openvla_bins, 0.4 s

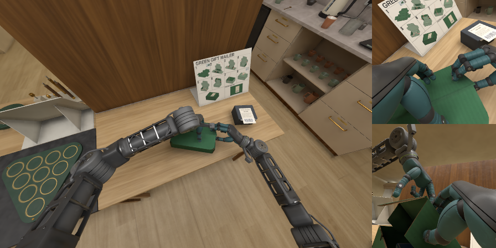R 148 50 651, -88 2 48, -28 -83 -49, 39, tips 15 20 124, 23 74 125, 7 74 125, -10 40 67. L 72 37 615, 22 66 72, -14 75 -65, 83, tips 15 2 124, 24 -96 125, 7 -96 126, -10 -41 66. Base. Head 0 60. Camera 1504, 0 -50 -87

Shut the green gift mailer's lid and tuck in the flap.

145 122 126 128 132 124 90 128 128 128 128 128 128 128 128 128 128 128 128 128 128 128 128 128 128 222 128 128 128 128 128 128 128 128 128 128 128 128 128 128 128 128 128
